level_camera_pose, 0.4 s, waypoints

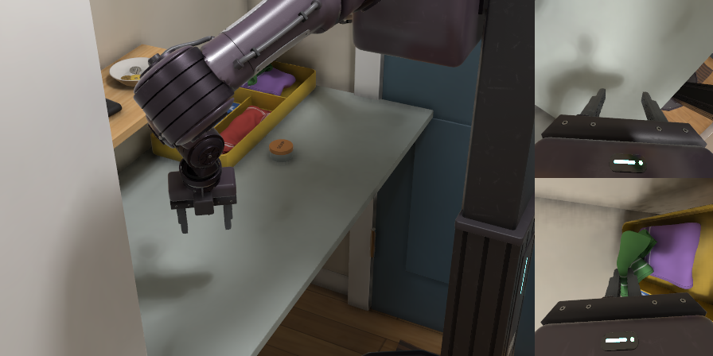R -57 867 1913, -59 71 39, 62 71 -34, 10. L -137 852 1141, -3 97 26, 99 0 11, 65. Base. Camera 995, -2 55 83, 100 3 0
R486717728441571539562571466010 L466713535497597526599500511065 B500500500

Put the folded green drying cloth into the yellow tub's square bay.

R494723724441571539562571466008
